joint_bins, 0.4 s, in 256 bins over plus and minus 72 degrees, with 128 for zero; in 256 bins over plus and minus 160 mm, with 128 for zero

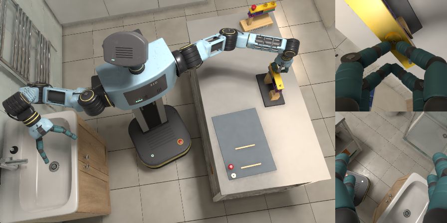R joints 106 134 -42 129 132 -98 78, 219 -406 1357, 66 16 -73, 34 -93 10, 112, tips 19 -66 131, 19 66 131, -19 66 131, -19 -66 131. L joints -36 58 57 69 56 -93 -13, 195 735 978, -4 8 -100, -83 -55 -1, 6, tips 19 14 130, 19 -8 131, -19 -4 130, -19 5 130. Torso joints 809. Base. Camera 668 -76 2379, -35 10 -93, 44 90 -7

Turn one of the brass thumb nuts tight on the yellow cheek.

128 128 128 128 128 128 128 255 128 128 128 128 128 128 128 128 128 128 128 128 127 128 128 128 129 130 117 0 128 128 128 128 128 128 128 128 128 128 128 128 128 128 128 128
